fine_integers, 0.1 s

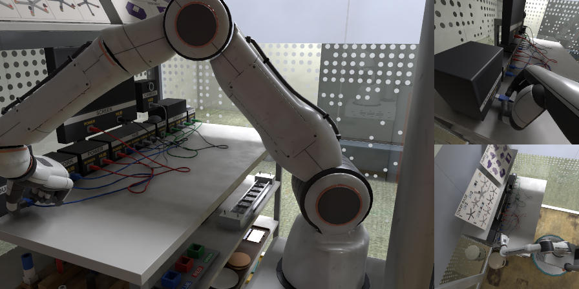R 745 84 14, 48 -2 -88, 2 -100 3, 2, tips 26 49 155, 26 82 156, 9 64 88, -14 61 79, -31 59 72. Base. Camera -1 608 415, 40 -87 -30, -91 -42 -1
74517,8367,1419,30192,348,7704,230,2642,4950,15461,2563,8171,15636,935,6449,8825,-1442,6115,7892,-3131,5927,7170,0,0,0

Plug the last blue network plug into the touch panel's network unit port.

75059,8410,1411,30226,373,7726,36,2804,5635,15225,2685,7508,15345,934,6374,8907,-1505,6165,7934,-3071,5965,7200,-2,-12,0
